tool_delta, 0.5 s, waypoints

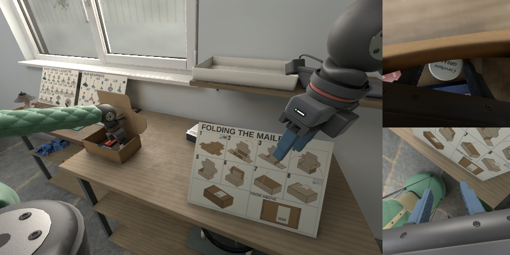R 197 212 265, -9 98 18, 88 0 47, 48. L -354 547 710, 15 98 15, 73 0 -69, 67. Base. Camera 1327, 0 52 85, 100 0 0

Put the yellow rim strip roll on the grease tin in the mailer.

R500500500 L513500441500500500500 B500500500
